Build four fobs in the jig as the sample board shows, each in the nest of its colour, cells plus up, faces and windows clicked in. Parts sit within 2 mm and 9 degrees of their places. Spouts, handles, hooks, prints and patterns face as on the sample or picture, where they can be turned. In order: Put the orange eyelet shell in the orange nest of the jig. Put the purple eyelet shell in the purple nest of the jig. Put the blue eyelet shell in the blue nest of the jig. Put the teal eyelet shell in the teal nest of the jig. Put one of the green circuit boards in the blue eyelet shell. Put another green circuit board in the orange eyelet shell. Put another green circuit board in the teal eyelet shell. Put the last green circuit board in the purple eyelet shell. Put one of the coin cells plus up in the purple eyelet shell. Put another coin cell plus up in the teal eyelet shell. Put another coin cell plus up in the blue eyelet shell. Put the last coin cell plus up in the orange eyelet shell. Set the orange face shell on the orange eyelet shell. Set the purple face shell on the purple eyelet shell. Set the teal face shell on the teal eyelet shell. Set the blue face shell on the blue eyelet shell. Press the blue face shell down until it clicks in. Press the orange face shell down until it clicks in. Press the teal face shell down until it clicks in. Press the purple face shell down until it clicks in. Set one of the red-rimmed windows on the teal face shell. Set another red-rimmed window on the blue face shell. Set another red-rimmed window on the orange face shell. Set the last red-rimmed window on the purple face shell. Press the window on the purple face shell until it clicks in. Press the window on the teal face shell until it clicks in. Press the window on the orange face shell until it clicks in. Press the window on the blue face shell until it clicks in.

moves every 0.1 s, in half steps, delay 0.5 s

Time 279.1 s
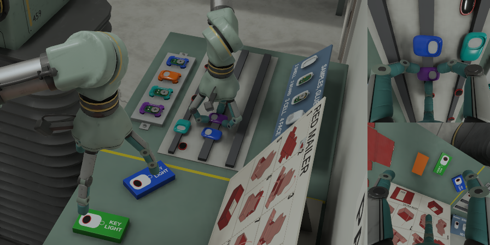C542 R468683419500600500536500593142t500418647i571541647m429541647e399638414 L522738517500600500402500479038t500526634i524486633m477486633e514654582

L499490502
L499484502
L499480502
L499478502
L499478502
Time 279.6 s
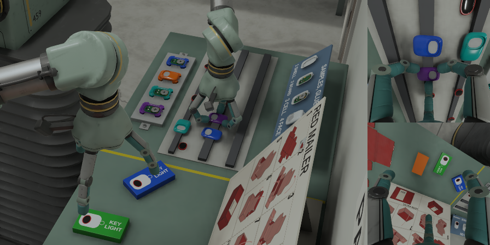C542 R468683419500600500536500593142t500418647i571541647m429541647e399638414 L522738517500600500402500479038t500527633i524486633m477486633e514654582

L499482502
hold
hold
hold
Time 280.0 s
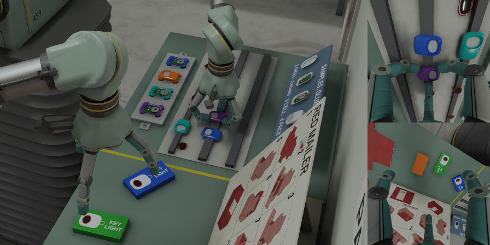C542 R468683419500600500536500593142t500418647i571541647m429541647e399638414 L522736517500600500402500479038t500527633i524486633m477486633e514652583

L483490505
L464482507
L431480513
L403486519
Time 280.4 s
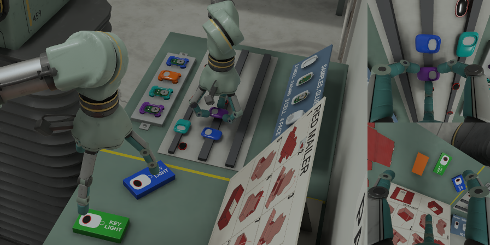C542 R468683419500600500536500593142t500418647i571541647m429541647e399638414 L522734517500600500402500479038t500527633i524486633m477486633e514651583

L380492524500498500500
L368496526
L368500526
L375506523
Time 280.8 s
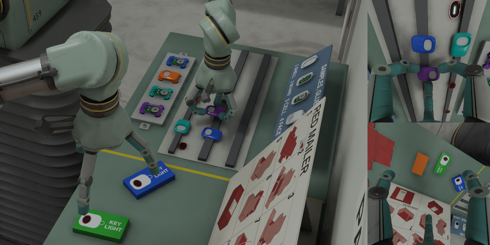C542 R468683419500600500536500593142t500418647i571541647m429541647e399638414 L517732517500600500402500479038t500527633i524486633m477486633e515649584

L401512520
L431518513
L463518509
L483518505
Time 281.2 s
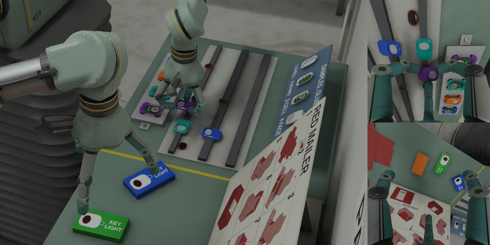C542 R468683419500600500536500593142t500418647i571541647m429541647e399638414 L493731522501600500402501479038t500527633i524486633m477486633e514647584

L495514504
L499510502
hold
hold
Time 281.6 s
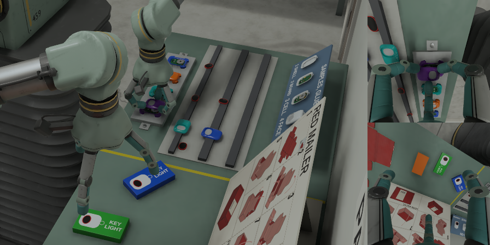C542 R468683419500600500536500593142t500418647i571541647m429541647e399638414 L482734524500600500402500478038t500527633i524486633m477486633e514650581

hold
L499498502t500496498i496503498m505503498
Lt500499499i498501499m502501499
Lt500501500i501500500m499500500
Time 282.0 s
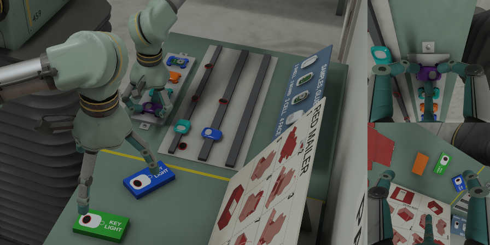C542 R468683419500600500536500593142t500418647i571541647m429541647e399638414 L482736524500600500402500478038t500527633i524486633m477486633e514652581

Lt500502500i502499500m498499500
Lt500504500i503498500m496498500
Lt500504500i503498500
Lt500503500m497498500
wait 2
L499494502
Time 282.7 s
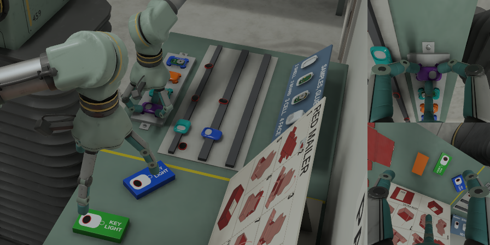C542 R468683419500600500536500593142t500418647i571541647m429541647e399638414 L482736524500600500402500478041t500528633i525486633m476486633e514652581

L499490502
L499486502
L500482500498498501500
L514478492498488501500
L533474477500472500500e500500500
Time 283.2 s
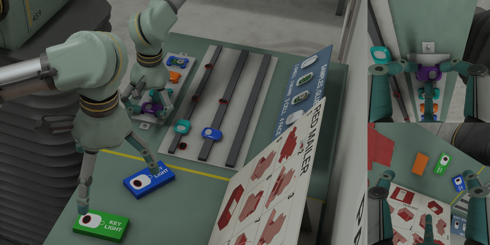C542 R468683419500600500536500593142t500418647i571541647m429541647e399638414 L482736524500600500402500478048t500532633i528484633m472484633e514652581

L566478455500446500500
L588486438500428500500
L586502440500430500500
L566512455500448500500
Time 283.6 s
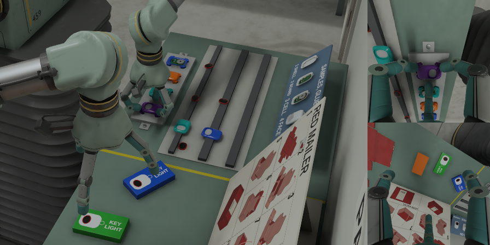C542 R468683419500600500536500593142t500418647i571541647m429541647e399638414 L482734524500600500402500478048t500532633i528484633m472484633e514650581

L535512477499470498500
L514506492
hold
hold
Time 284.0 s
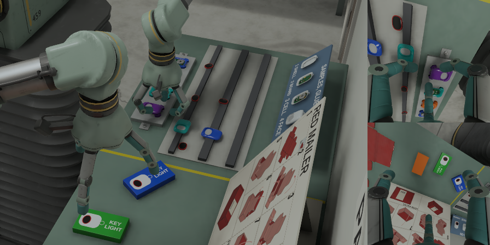C542 R468683419500600500536500593142t500418647i571541647m429541647e399638414 L493731515500600500414500448048t500532633i528484633m472484633e513652579

hold
hold
hold
L499496502
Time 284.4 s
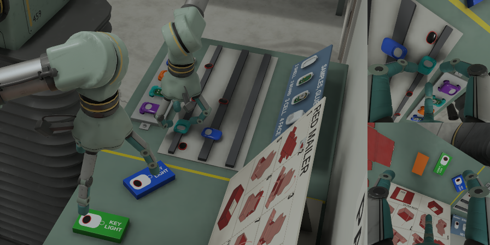C542 R468683419500600500536500593142t500418647i571541647m429541647e399638414 L500733511500600500425500433048t500532633i528484633m472484633e513654577

L498496501
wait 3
L499504502
L499512504
L499518504
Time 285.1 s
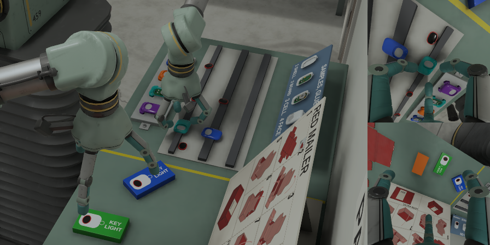C542 R468683419500600500536500593142t500418647i571541647m429541647e399638414 L500733510500600500425500434048t500532633i528484633m472484633e513654577

L499520504
L499516502
L499512502
hold
hold
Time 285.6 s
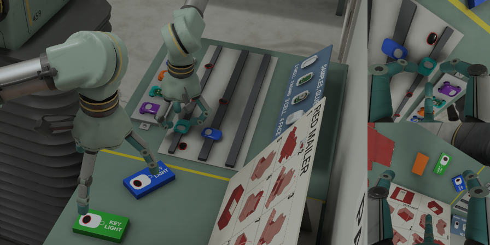C542 R468683419500600500536500593142t500418647i571541647m429541647e399638414 L500735510500600500425500434048t500532633i528484633m472484633e513655577

hold
L499498502t500496500i496502500m504502500
hold
Lt500496500i496503500m504503500
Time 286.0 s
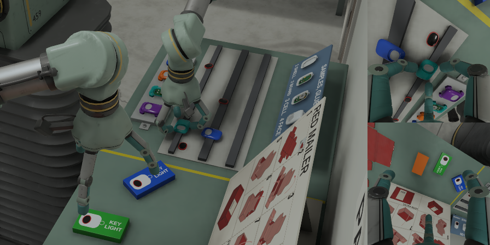C542 R468683419500600500536500593142t500418647i571541647m429541647e399638414 L500738511500600500425500433048t500532633i528484633m472484633e513657576

Lt500494500i496503500m504503500
Lt500494500i496503500m504503500
Lt500499499i499500499m501501499
Lt500498498i495503497m505502497
Lt500496497i493504496m507503496
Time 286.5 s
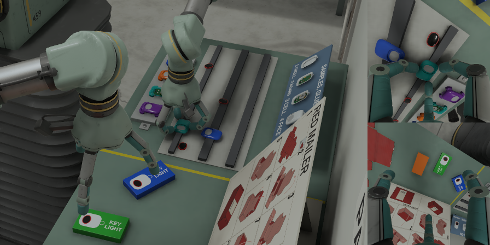C542 R468683419500600500536500593142t500418647i571541647m429541647e399638414 L500738511500600500425500434041t500529633i525486633m475485633e513657576

hold
L499494502
L499492502t500497498i494503497m506502497
L499486502m505502498
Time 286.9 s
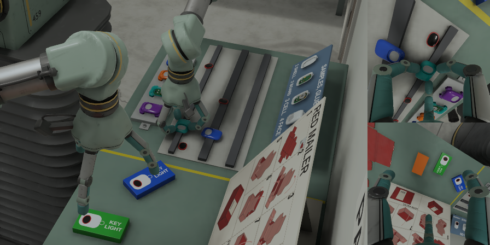C542 R468683419500600500536500593142t500418647i571541647m429541647e399638414 L500738511500600500425500434038t500526633i524486633m476487633e513657576

L499480502
L499476502t500497499
L499476502
hold
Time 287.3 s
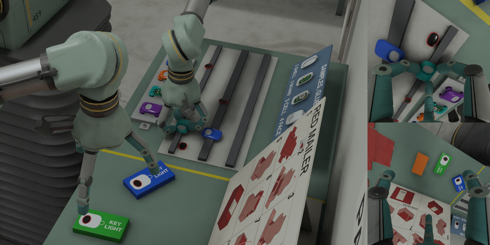C542 R468683419500600500536500593142t500418647i571541647m429541647e399638414 L500738511500600500425500434038t500526633i524487633m476487633e513657576

L499490502
hold
hold
hold
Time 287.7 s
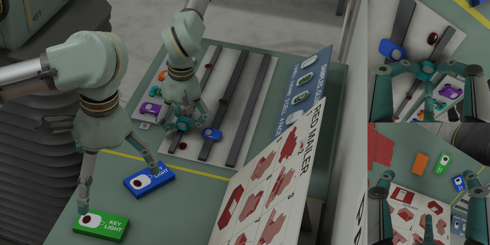C542 R468683419500600500536500593142t500418647i571541647m429541647e399638414 L500735511500600500425500434038t500526633i524487633m476487633e513654577

L495490512498514501500
L491482524499530502500
L484482543498556501500
L476486560500578500500
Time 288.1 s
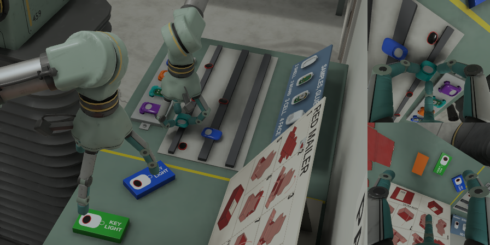C542 R468683419500600500536500593142t500418647i571541647m429541647e399638414 L500734511500600500425500433038t500526633i524487633m476487633e513654577

L471492576500598500500
L467494585500610500500m506501497
L464498588500616500500i493503496m507501497
L464500588500616500500t500496498i492503496
L467502583502612499500m507502497
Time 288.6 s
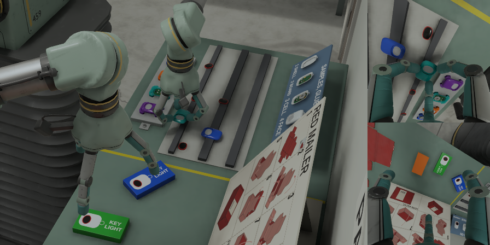C542 R468683419500600500536500593142t500418647i571541647m429541647e399638414 L498731515500600499413499451038t500526633i524487633m476487633e514650582

L471506578502602499500
L477512561500580500500
L482516543501556502500
L491516524500532500500
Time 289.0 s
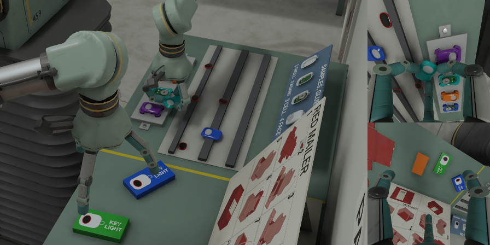C542 R468683419500600500536500593142t500418647i571541647m429541647e399638414 L493731529500600499401500514038t500526633i524487633m476486633e515644592

L495516512t500498499i494502497m506501498
L497514505
L499510502
Li493503496
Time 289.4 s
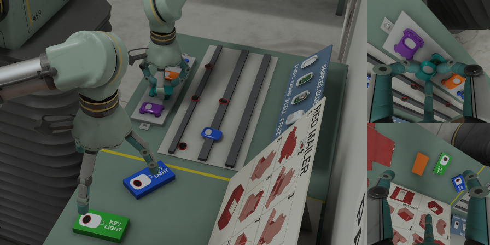C542 R468683419500600500536500593142t500418647i571541647m429541647e399638414 L488733541500600499425500566038t500526633i524486633m476486633e516641598

hold
hold
Lt500499499i495502498m504501498
Lt500499500i498501500m501500500
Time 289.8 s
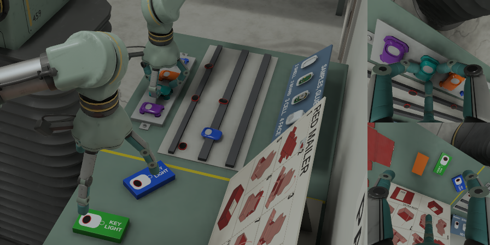C542 R468683419500600500536500593142t500418647i571541647m429541647e399638414 L487736543500600500432500573038t500526633i524486633m476486633e516643598

Lt500501500i501500500m499500500
Lt500502500i502499500m498499500
Lt500504500i504498500m497498500
Lt500505500m496497500
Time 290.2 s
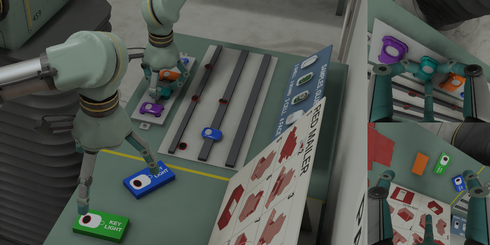C542 R468683419500600500536500593142t500418647i571541647m429541647e399638414 L487736543500600500431500573038t500526633i524486633m476486633e516643598

Lm497498500
Li501499500
hold
L499494502
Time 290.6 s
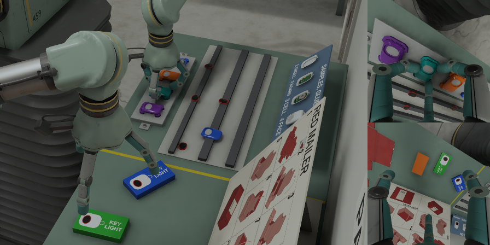C542 R468683419500600500536500593142t500418647i571541647m429541647e399638414 L487736543500600500431500573040t500528633i525486633m475486633e516643598

L499490502
L499486502
L500484500
L507482489500492500500
L518478476500482500500
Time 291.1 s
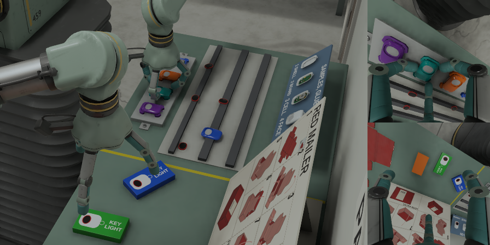C542 R468683419500600500536500593142t500418647i571541647m429541647e399638414 L487736543500600500431500573048t500532633i528484633m472484633e516643598

L538480453500466500500
L554484431500452500500
L569488412500438500500
L575490402500432500500
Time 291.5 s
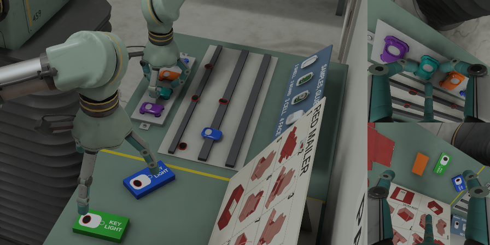C542 R468683419500600500536500593142t500418647i571541647m429541647e399638414 L487734543500600500431500573048t500532633i528484633m472484633e516641598

L579494396500428500500
L579496396498428501500
L577500401498430499500
L569502410499436498500
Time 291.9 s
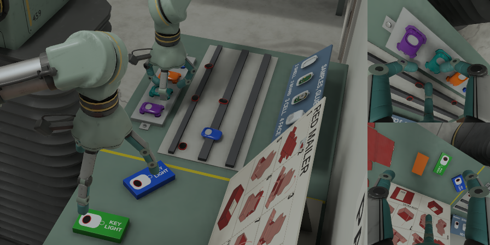C542 R468683419500600500536500593142t500418647i571541647m429541647e399638414 L494731534500600500417500556048t500532633i528484633m472484633e515642593

L554510431499450498500
L537512451499466498500
L520510475498482499500
L508504491
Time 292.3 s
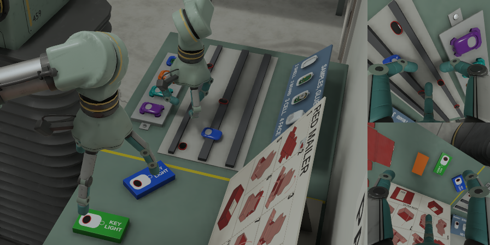C542 R468683419500600500536500593142t500418647i571541647m429541647e399638414 L508731516499600500401499517048t500532633i528484633m472484633e513646580

hold
hold
L499496502500500500500
hold
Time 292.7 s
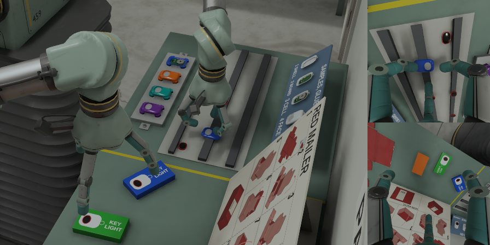C542 R468683419500600500536500593142t500418647i571541647m429541647e399638414 L517733503499600500401499488048t500532633i528484633m472484633e510650570

hold
L499506502
L499512502
L499520502
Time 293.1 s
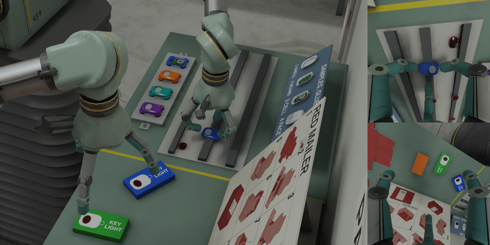C542 R468683419500600500536500593142t500418647i571541647m429541647e399638414 L518733503500600499401499486048t500532633i528484633m472484633e510651570

L499518502499500498500
L499516502
L499512502
hold
